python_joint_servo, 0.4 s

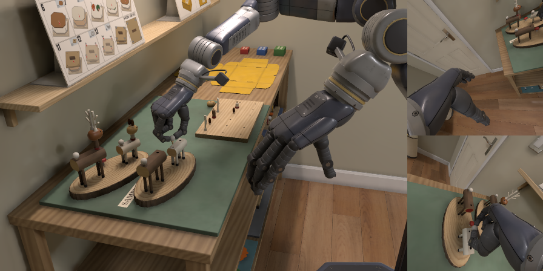R joints 18 89 -105 71 80 -35 21, 611 16 102, 6 5 -100, 76 65 8, 3, tips 18 33 106, 19 58 108, 6 45 65, -10 41 58, -22 41 53. L joints 85 57 -47 123 60 -107 19, 374 381 233, 0 0 -100, -99 -17 0, 96, tips 15 12 123, 21 -106 124, 4 -106 125, -13 -107 122, -28 -104 102. Torso joints 560. Base. Camera 475 897 565, 5 -89 -45, -100 -4 -3
right.servo_j([0.315, 1.551, -1.840, 1.238, 1.394, -0.611, 0.360])
right.gripper.move(0.003)
right.move_thumb(0.018, 0.033, 0.106)
right.move_index(0.019, 0.058, 0.108)
right.move_middle(0.006, 0.045, 0.065)
right.move_ring(-0.010, 0.041, 0.058)
right.move_little(-0.022, 0.041, 0.053)
left.servo_j([1.481, 1.000, -0.822, 2.150, 1.045, -1.860, 0.326])
left.gripper.move(0.096)
left.move_thumb(0.015, 0.012, 0.123)
left.move_index(0.021, -0.106, 0.124)
left.move_middle(0.004, -0.106, 0.125)
left.move_ring(-0.013, -0.107, 0.122)
left.move_little(-0.028, -0.104, 0.102)
torso.move(0.560)
base.move(0.000, 0.000, 0.000)

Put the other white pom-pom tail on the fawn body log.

right.servo_j([0.318, 1.546, -1.845, 1.246, 1.379, -0.606, 0.373])
right.gripper.move(0.000)
right.move_thumb(0.018, 0.036, 0.105)
right.move_index(0.018, 0.055, 0.106)
right.move_ring(-0.010, 0.042, 0.058)
right.move_little(-0.021, 0.040, 0.053)
